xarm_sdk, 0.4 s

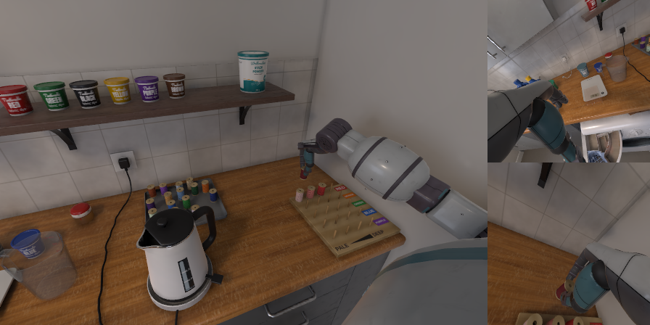R 560 -743 128, 9 -6 -99, 80 -59 10, 12, tips 22 34 153, 23 79 155, 9 55 79. L 447 455 326, 0 0 -100, -100 0 0, 119, tips 21 14 152, 30 -130 154, 6 -130 154. Base. Head -39 32. Camera 119 -57 631, 66 -54 -52, -64 -77 0
right.set_servo_cartesian([560.5, -742.6, 127.5, 174.1, -0.4, 53.4])
right.set_gripper_position(85)
right.move_thumb(21.7, 34.5, 152.8)
right.move_index(23.3, 78.6, 154.9)
right.move_middle(9.1, 55.1, 79.2)
left.set_servo_cartesian([447.3, 454.9, 326.2, -179.9, -0.2, -90.0])
left.set_gripper_position(850)
left.move_thumb(21.4, 13.5, 151.9)
left.move_index(29.9, -129.6, 153.6)
left.move_middle(5.8, -130.1, 154.5)
base.move(0.0, 0.0, 0.0)
head.move(-39.5, 31.6)

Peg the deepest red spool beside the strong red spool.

right.set_servo_cartesian([488.3, -813.3, 127.5, 174.3, 0.0, 44.1])
right.set_gripper_position(0)
right.move_thumb(22.6, 44.4, 150.5)
right.move_index(24.7, 69.3, 152.7)
right.move_middle(9.0, 55.1, 79.1)
left.set_servo_cartesian([447.2, 454.8, 326.4, -180.0, 0.0, -90.0])
